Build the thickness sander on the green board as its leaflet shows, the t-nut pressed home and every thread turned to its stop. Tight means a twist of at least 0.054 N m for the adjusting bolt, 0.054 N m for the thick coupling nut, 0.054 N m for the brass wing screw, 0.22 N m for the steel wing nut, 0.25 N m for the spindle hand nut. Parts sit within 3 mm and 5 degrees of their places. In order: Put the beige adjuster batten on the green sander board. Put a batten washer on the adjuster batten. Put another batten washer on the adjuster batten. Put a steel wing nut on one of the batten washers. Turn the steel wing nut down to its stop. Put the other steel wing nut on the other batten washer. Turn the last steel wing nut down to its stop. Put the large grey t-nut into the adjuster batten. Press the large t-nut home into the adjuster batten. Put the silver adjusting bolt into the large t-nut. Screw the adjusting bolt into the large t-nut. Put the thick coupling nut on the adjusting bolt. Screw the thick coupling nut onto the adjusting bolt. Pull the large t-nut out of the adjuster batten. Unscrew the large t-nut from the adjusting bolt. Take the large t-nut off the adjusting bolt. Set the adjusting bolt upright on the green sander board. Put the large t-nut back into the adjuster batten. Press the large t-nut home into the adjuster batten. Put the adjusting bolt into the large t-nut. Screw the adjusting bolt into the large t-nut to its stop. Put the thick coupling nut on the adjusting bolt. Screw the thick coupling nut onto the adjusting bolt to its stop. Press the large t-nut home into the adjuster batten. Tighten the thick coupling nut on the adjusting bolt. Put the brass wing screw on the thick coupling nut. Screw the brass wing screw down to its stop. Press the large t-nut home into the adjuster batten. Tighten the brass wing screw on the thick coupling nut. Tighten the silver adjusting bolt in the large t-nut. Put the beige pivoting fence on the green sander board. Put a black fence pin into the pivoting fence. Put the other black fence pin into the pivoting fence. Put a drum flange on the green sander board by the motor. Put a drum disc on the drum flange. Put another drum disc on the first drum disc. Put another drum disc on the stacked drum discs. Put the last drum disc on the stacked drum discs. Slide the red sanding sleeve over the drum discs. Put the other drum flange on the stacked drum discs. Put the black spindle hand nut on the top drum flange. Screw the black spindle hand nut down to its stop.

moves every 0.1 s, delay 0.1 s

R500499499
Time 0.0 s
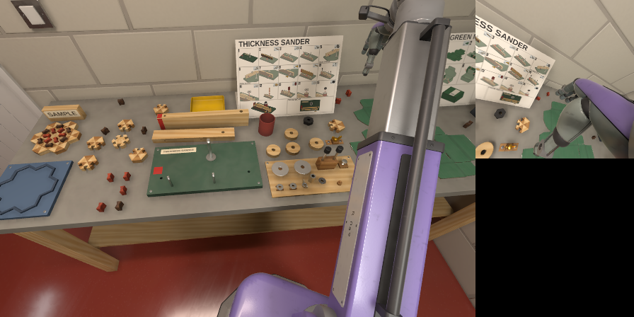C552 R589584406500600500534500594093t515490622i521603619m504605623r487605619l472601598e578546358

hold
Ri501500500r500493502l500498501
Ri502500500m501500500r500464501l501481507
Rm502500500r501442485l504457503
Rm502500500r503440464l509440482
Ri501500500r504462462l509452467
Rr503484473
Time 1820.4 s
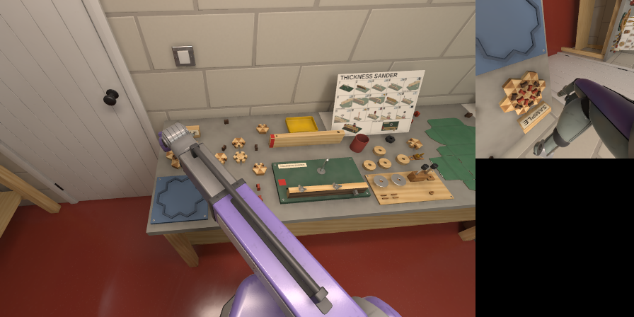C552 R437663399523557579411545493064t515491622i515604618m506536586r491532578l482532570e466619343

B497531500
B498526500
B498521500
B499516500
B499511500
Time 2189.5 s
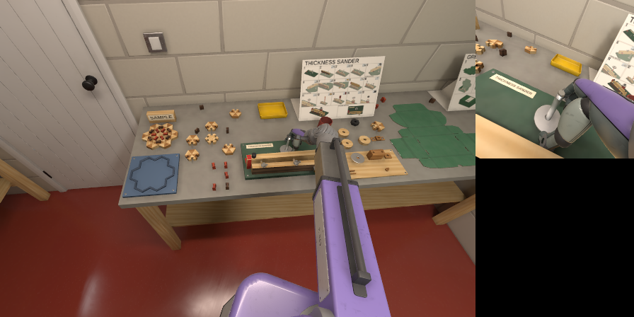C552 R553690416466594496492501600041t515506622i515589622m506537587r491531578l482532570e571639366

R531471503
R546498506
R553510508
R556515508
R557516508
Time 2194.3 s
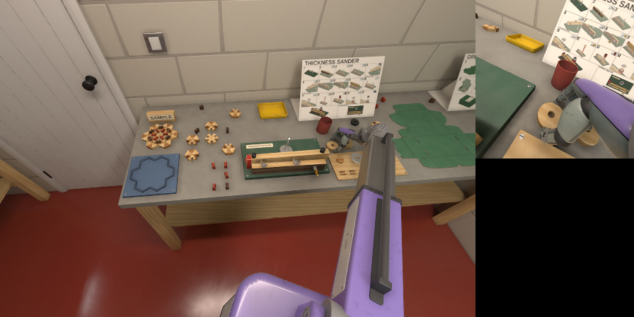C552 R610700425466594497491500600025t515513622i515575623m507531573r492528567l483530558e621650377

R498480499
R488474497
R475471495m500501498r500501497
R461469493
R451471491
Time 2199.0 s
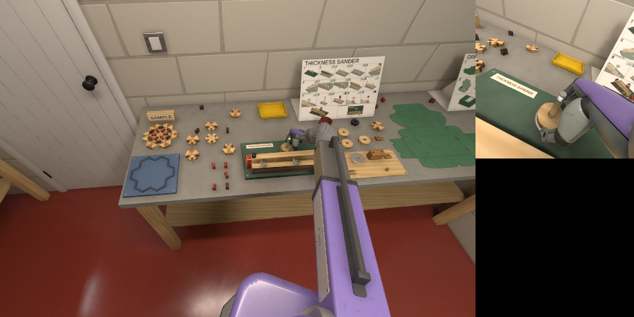C552 R552694417465594494491503600026t515513622i515575623m507532570r492529564l483531557e571643368

hold
Rt500510499i501490499r500500499l501500500
Rt500501500i499500500r500500501l500500501
Rt500499500i500501500r499500500l500500501
Rr500500499l500500501
Rt500499500i501500500r500500499l500500499
Ri500501500
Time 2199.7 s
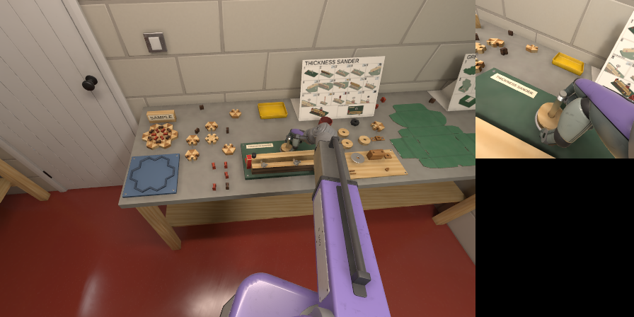C552 R552694417465594494491503600028t515511623i515577623m507532570r492529565l483531557e571643368

Rt500495499i500505500m500500501r500500501l500500501
Rt500493499i500509500m500501508r499501505l500499505
Rt500496499m500502509r499501506l500501509
Rt500501500m500502509l500500506
Rt500503500m500503508r500501503l500500506
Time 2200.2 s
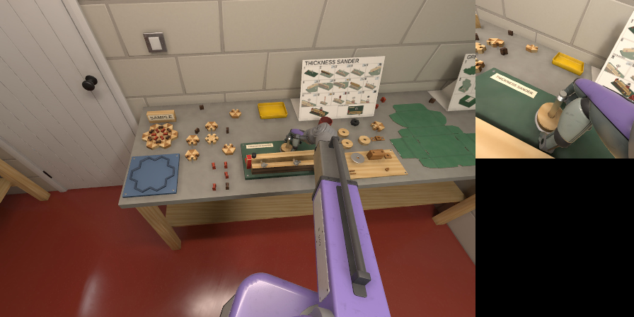C552 R552695417465594494491503600040t515505622i515586623m507534577r492530570l482531562e571643368

Rt500503500m500502507r500501503l500500505
Rm499501506r500501503
Rr499501503
Rr500501503l501501502
Rm500501501r500500502l501501502
Rr500500502l500501502
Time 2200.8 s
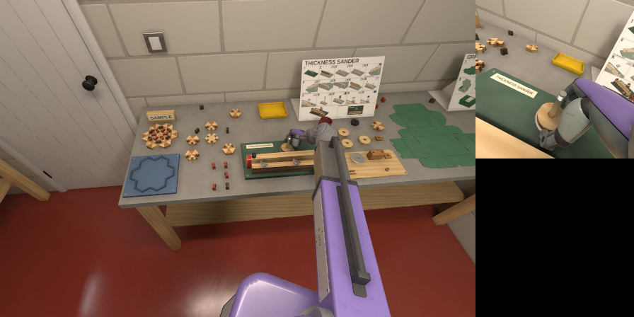C552 R552694417465594494491503600037t515509622i515586623m506536587r492531577l482531569e571643368

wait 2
R500494500t500497500i500503499l500501501
R500484500
R500457499t500498500i500502500
R502434499
R513437503
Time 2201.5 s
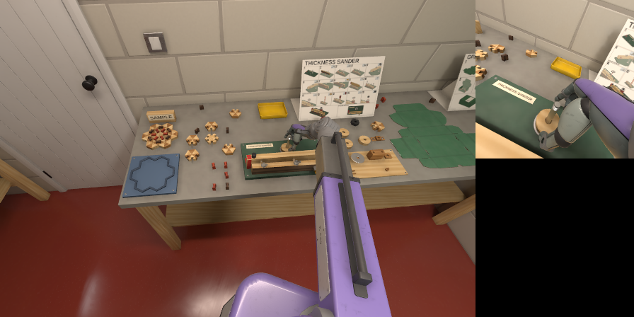C552 R552684417466594494491503600041t515506622i516589622m506537587r491531578l482532570e570637368

R526459509500501500500
R542483515500503501500
R553496519500507500500
R559505520500518500500
R559508520501529499500
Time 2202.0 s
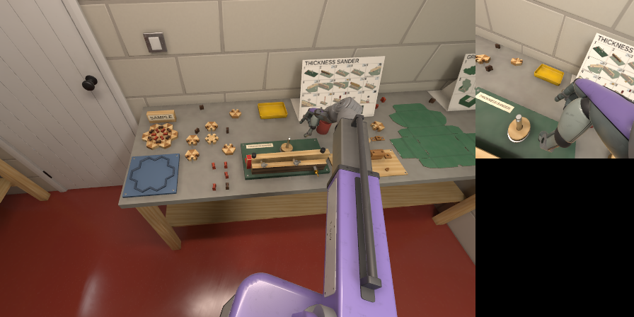C552 R570670424465594496498503600041t515506622i516589622m506537587r491531578l482532570e582622373

R558510518502537499500
R557511518502540498500
R558513519502541498500
R556514519501539498500
R555515519501535498500
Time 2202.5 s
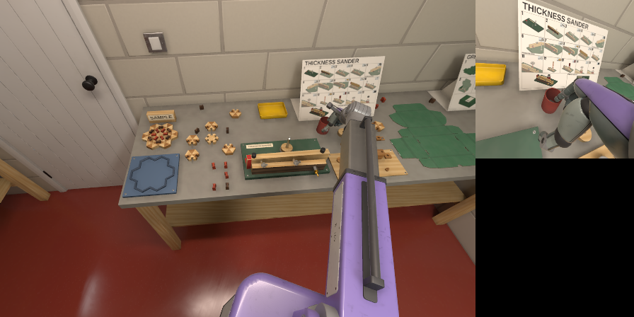C552 R599676434471594518558502582041t515506622i516589622m506537587r491531578l482532570e592627376

R555517520502530498500
R554522520501519498500
R551526518
R539531513
R525532508501501499500
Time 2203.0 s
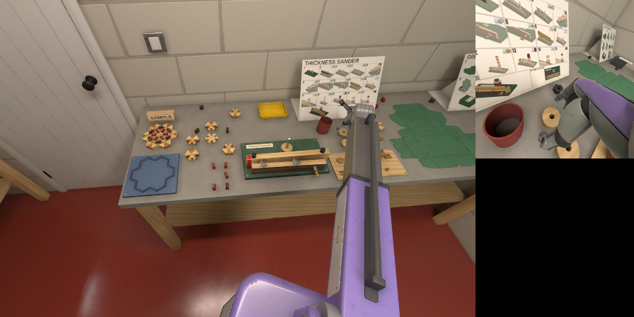C552 R626687445480594527582501557041t515506622i516589622m506537587r491531578l482532570e604636388

R510523503
R503509500
hold
hold
hold
hold
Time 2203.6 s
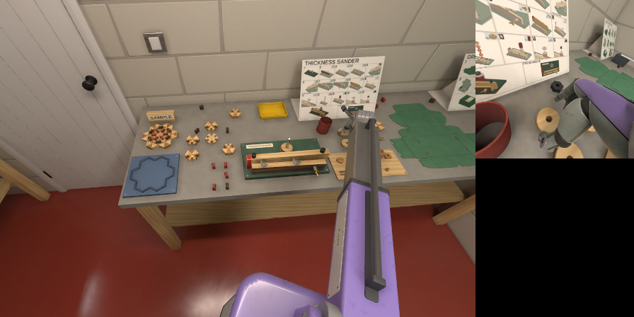C552 R631695446481594528582500557041t515506622i516589622m506537587r491531578l482532570e609645390

hold
R500503499
R500507499
R500510498500499500500
R500511498
R501510498
R501508499
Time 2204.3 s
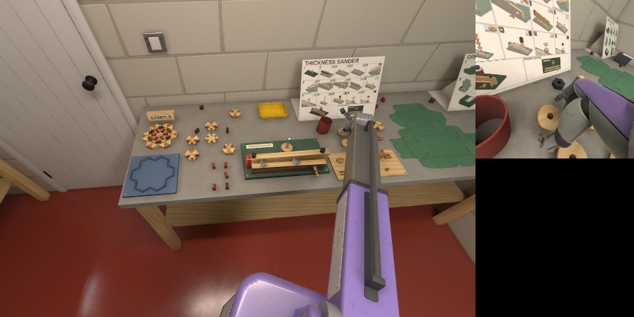C552 R630699446480594528582500557041t515506622i516589622m506537587r491531578l482532570e610648390

hold
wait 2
R500499499
hold
Rt500503500i500497500
Rt500504500i500495500
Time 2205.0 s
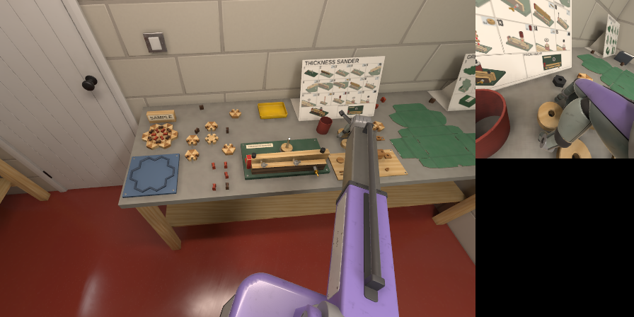C552 R631701446480594528582500557041t515506622i516589622m506537587r491531578l482532570e610650390

Rt500504500i500494500
Ri499493500
Ri499491500
Rt500501500i500492500
Rt500502500i500493500
